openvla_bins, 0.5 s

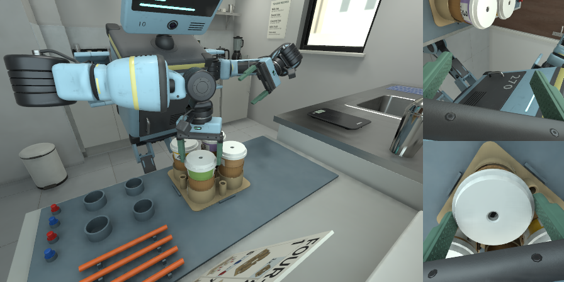R -31 51 538, 0 88 47, -99 -6 12, 93. L 139 -192 710, -77 63 -5, -53 -69 -49, 97. Base. Camera 446, 1 -88 -48

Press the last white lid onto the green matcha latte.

128 136 133 128 128 128 189 128 128 128 128 128 128 224 128 128 128
